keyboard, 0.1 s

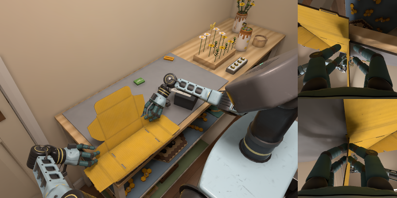R -4 799 709, -53 62 -57, 59 -21 -78, 0, tips 19 -4 130, 19 8 131, -19 6 130, -19 -6 130. L -238 792 492, 69 59 42, -66 29 69, 28, tips 18 21 131, 19 -22 131, -19 -22 131, -19 22 131. Base. Camera 846, 0 69 73, 100 0 0

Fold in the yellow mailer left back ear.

L> d5 f2 w6 x9
